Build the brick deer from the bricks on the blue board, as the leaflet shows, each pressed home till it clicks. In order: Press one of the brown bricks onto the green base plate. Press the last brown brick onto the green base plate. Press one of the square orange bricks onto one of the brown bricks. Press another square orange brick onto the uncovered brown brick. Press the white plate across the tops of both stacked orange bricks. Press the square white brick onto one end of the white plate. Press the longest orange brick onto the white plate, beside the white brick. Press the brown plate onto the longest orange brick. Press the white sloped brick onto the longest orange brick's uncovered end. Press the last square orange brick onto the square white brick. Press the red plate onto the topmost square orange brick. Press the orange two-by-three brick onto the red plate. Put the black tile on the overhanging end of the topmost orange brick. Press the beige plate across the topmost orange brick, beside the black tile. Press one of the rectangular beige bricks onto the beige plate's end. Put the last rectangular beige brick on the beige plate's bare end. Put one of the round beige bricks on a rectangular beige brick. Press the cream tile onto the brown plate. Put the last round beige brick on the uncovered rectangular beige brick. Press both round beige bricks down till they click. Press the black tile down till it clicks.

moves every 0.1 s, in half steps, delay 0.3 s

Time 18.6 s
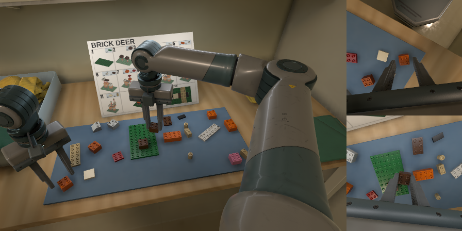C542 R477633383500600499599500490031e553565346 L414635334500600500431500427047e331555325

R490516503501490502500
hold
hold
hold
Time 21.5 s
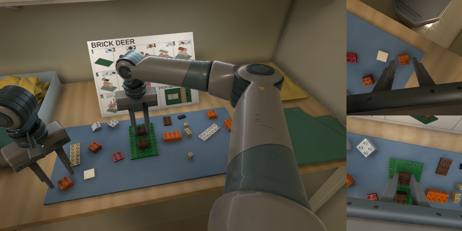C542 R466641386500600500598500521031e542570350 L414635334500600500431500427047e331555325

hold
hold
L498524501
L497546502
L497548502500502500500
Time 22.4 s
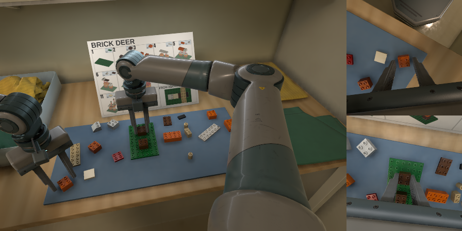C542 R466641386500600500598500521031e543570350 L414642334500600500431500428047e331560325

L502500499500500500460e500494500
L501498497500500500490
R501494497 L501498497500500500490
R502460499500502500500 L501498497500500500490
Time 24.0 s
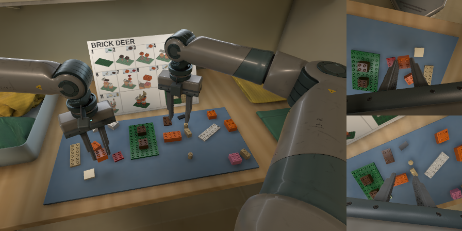C542 R507628387500600500591500458048e576562333 L445630355499600499410499456030e366553340

R562542498499530498500 L569528545503520498500
R530530496499516498500 L536524525
R511514498 L513514511502504499500
R502502499502502499500
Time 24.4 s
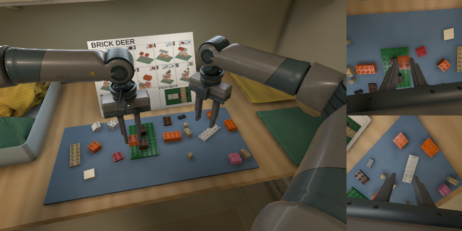C542 R525633388499600500575501434048e584564325 L464631367499600499403499475030e383555343

hold
hold
hold
hold
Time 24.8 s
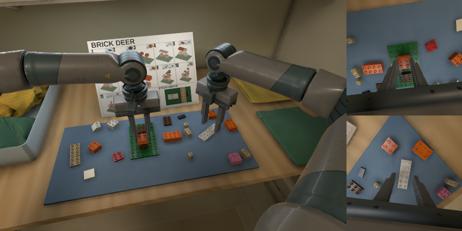C542 R529637387500600500570500429048e586566324 L469634371500600500402500480030e389558344

R496498498
hold
hold
hold
L495502503
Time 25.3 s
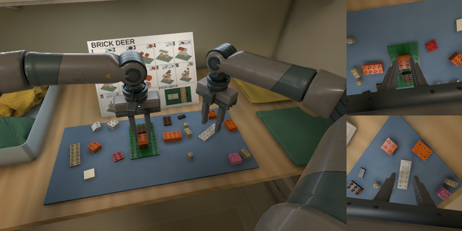C542 R530637387500600500570500429048e586566324 L469635371500600500402500480030e389558344

L493506509
L494508506
L496504498
L498500492
L499500491
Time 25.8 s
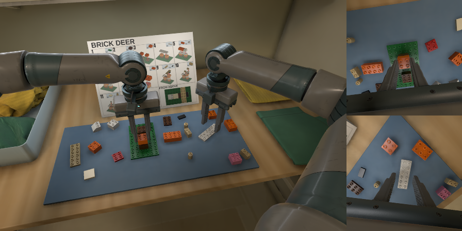C542 R529637387500600500570500429048e586566324 L468635372500600500402500480030e389558344

L502500496
L503502501
L500502504
L496502505
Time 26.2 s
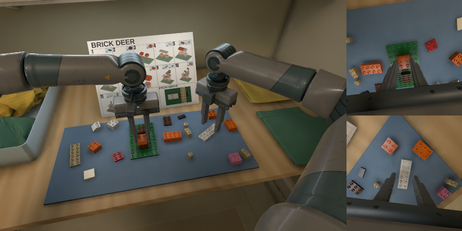C542 R529637387500600500570500429048e586566324 L468636371500600500402500480030e388558344

L497504502
L496508498
L496514498
L496518498
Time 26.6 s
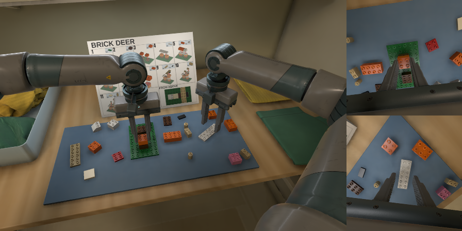C542 R529637387500600500570500429048e586566324 L469636372500600500402500480030e389559344

L496518498
L496512498
L496506498
L496500498
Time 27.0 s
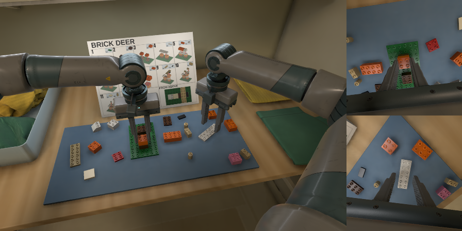C542 R529637387500600500570500429048e586566324 L469637372500600500402500480031e389559344

L496498498
hold
hold
L498498497500500500513
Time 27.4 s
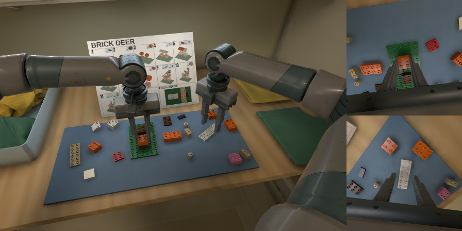C542 R529637387500600500570500429048e586566324 L469637372500600500402500480030e389559344

L498498497
hold
hold
L496478498
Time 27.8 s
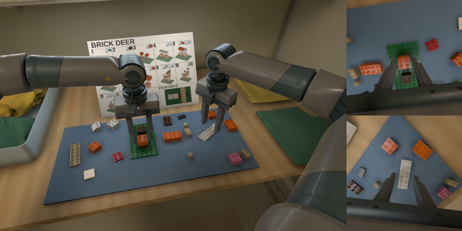C542 R529637387500600500570500429048e586566324 L468637372500600500402500480043e388559344

L492444498500496500500
L463426496500482500500
L417436494500462500500e423456492
L374462491500444500500e384468485
L352486490500434500500e368484478
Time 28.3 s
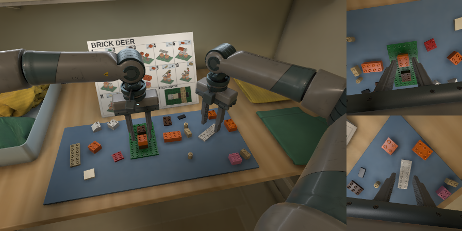C542 R529637387500600500570500429048e586566324 L468632372500600500402500478043e388557344

L352508490500430500504e370502473
R499496498 L359526491498432501500e376512467
L383542491498440501500e401524471
L416552492498454501500e434530479
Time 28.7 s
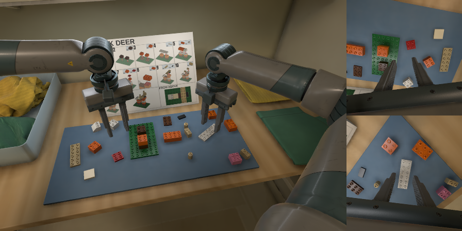C542 R529637387500600500570500429048e586566324 L444626370500600501418501443048e364551340

L450546495500472500500e462528488
L477528497500486500500e483518494
hold
hold
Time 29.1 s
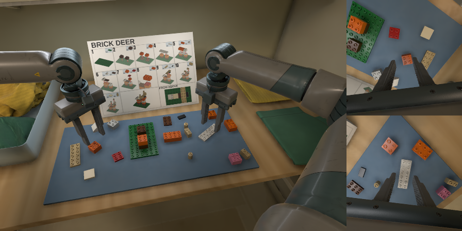C542 R529637387500600500570500429048e586566323 L427634369500600500438500421047e350555335

hold
L498524497
L497546495
L497548495
L499528498500498500500
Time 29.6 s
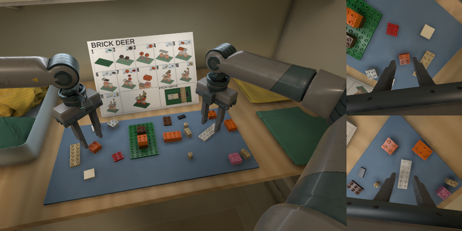C542 R529637387500600500570500429048e586566324 L427635369500600500440500420047e349555335

L499510498
L499502498500500500460
L499500498500500500460
L499500498500500500469
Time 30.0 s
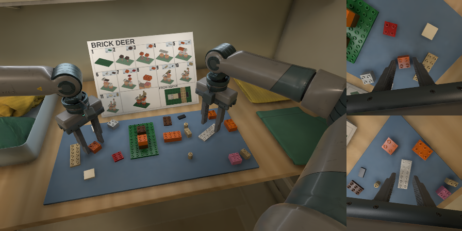C542 R529637387500600500570500429048e586566324 L426642369500600500440500420047e349560335

hold
L502494499
L515472505502490499500
L535446516502476499500
L567438530500456500500
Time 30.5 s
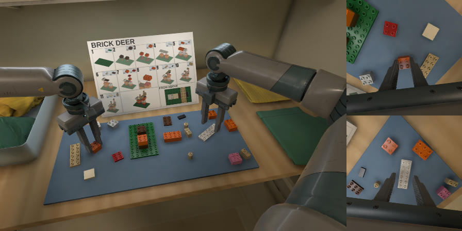C542 R529637387500600500570500429048e586566324 L426643369500600500441500419030e350560335

L595448541500440500500
L610464548500430500500
L613476549502428499500
L613486549502428499500e629496521
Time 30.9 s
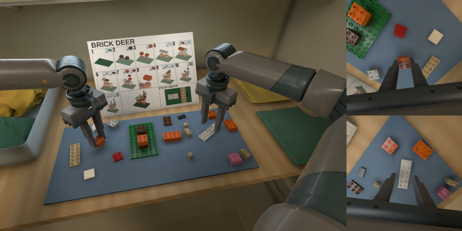C542 R529637387500600500570500429048e586566324 L434635373500600500455500410030e360556339

L609496549502432499500
L592510541502446499500
L567520530504462500500
L535518516504478500500
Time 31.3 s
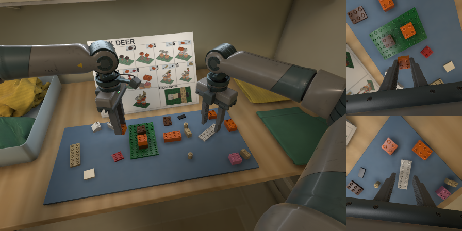C542 R529637387500600500570500429048e586566324 L452631381500600499492499400030e376555342

L513508506
hold
hold
hold
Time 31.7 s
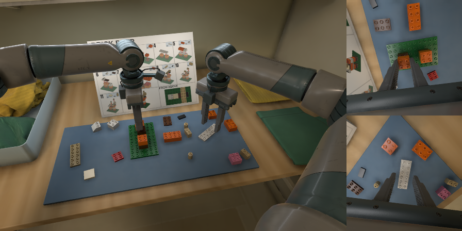C542 R529637387500600500570500429048e586566324 L465634387499600500519500402030e392556343

L495504496
L492508495
L494508494
L500504496
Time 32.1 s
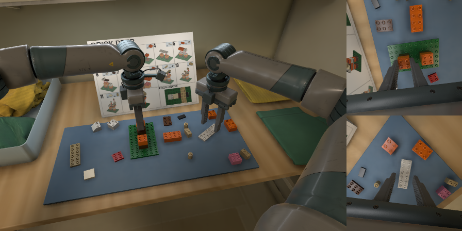C542 R529637387500600500570500429048e586566324 L465634387500600500520500402030e392556343

L503500498
L504502500
L501502502
L496500500
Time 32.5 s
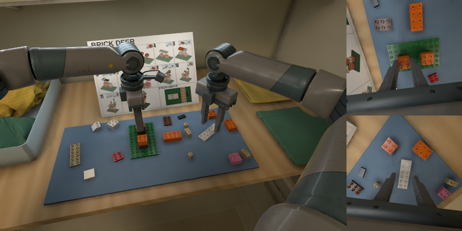C542 R529637387500600500570500429048e586566324 L465635387500600500521500402030e392557344

L493500500
L492502498
L493504497
L496508498
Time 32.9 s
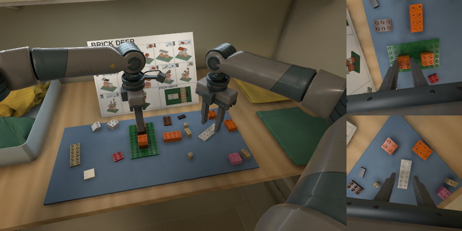C542 R529637387500600500570500429048e586566324 L465636387500600500520500402030e393557344

L498514497
L498518497
L498520497
L498514497
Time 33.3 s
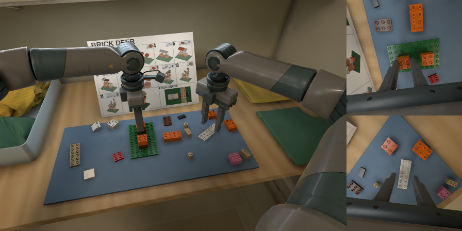C542 R529637387500600500570500429048e586566324 L465636387500600501520500402030e392558344

L496506498
L496500498
hold
L496498498
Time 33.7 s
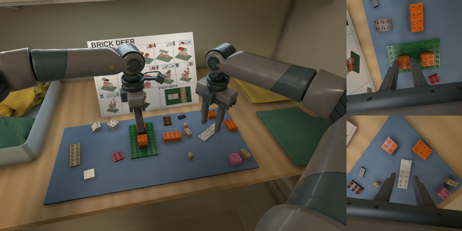C542 R529637387500600500570500429048e586566324 L465636387500600501520501402030e392558344

hold
hold
hold
R498522497
R498544497
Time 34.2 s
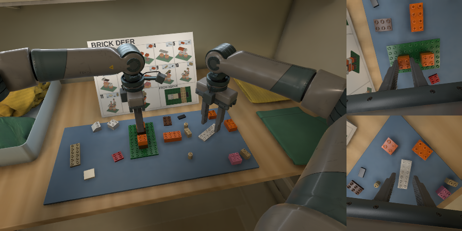C542 R529637387500600500570500429048e586566324 L465636387500600500520500402030e392558344

R498546497
R499528498
hold
R499502498500500500460 L499498498500500500513
R499498498500500500460
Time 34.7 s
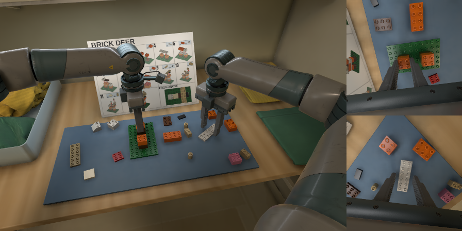C542 R529643387500600500570500429048e586568324 L465636387500600500520500402030e392558344

R499498498500500500463
hold
L498492497
L491464493
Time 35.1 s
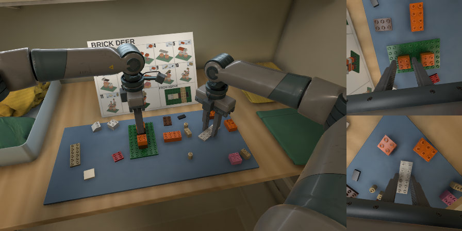C542 R529644387500600500570500429031e586569324 L465637387500600500520500402043e392558344

R495492499 L476432487
R479466496500492500500 L439420471500496500500
R455438492500480500500 L400430453500494500500
R416424487502462499500 L370448442500490500500
